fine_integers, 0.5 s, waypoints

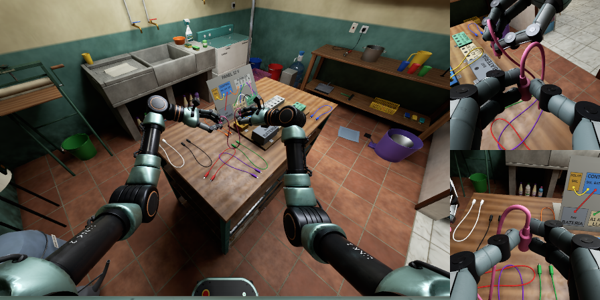R 716 -65 321, 65 63 -42, 73 -67 12, 5, tips 0 -13 145, 12 9 146, -12 11 147. L 661 27 321, 16 -90 -40, -98 -11 -13, 5, tips 0 12 145, 12 -10 146, -12 -11 147. Base. Head 0 48. Camera 135 2 746, 67 0 -74, 0 -100 0
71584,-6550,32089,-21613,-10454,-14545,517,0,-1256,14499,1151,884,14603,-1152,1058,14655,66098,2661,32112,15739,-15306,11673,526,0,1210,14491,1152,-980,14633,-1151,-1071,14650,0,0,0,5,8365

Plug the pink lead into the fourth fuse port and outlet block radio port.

71515,-6660,32115,-21603,-10446,-14550,0,0,528,13621,1152,-453,14021,-1151,-404,13976,66029,2542,32144,15744,-15313,11668,0,0,-528,13664,1152,445,13956,-1151,375,14049,-10,-28,-1,2,8367
